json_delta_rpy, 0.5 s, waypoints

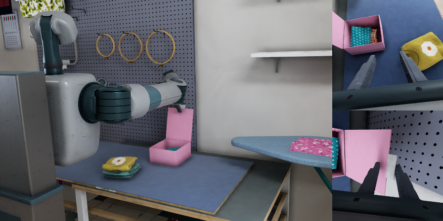R 956 -13 293, 64 11 -76, 76 -3 64, 38. L 701 202 249, 0 -64 -77, -100 1 0, 60. Base. Camera -724 -905 657, 84 50 -20, 50 -86 -4

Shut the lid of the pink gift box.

{"right": {"position": {"x": -40.3, "y": -0.3, "z": 5.0}, "rotation": {"roll": 0.2, "pitch": -0.2, "yaw": 0.1}, "grip": 0.23}, "left": {"position": {"x": 0.9, "y": 0.1, "z": -0.3}}, "base": {"forward": 0.0, "left": 0.3, "turn_left": 0.0}}
